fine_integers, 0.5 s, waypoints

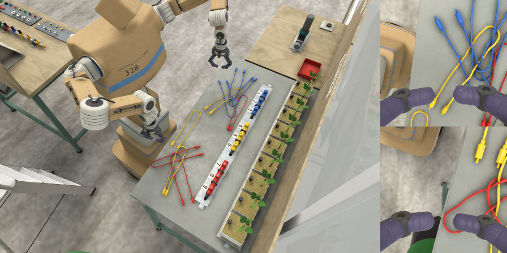R 343 -208 970, 1 0 -100, 95 30 1, 17, tips 0 -17 130, 0 17 131. L 360 330 1041, 6 1 -100, 94 35 6, 17, tips 0 18 130, 0 -16 130. Base. Camera 847 -582 2083, -32 42 -85, 80 61 0
34287,-20793,96986,18541,25306,68,1748,0,-1722,13032,0,1686,13057,35989,32953,104119,17683,25355,639,1714,0,1753,13006,0,-1621,13017,0,0,0

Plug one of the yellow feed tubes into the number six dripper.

34131,-20860,96980,18542,25296,42,1779,0,-1717,13041,0,1726,13074,35863,32839,104215,17697,25341,641,1795,0,1744,13015,0,-1671,13035,2797,5243,1100
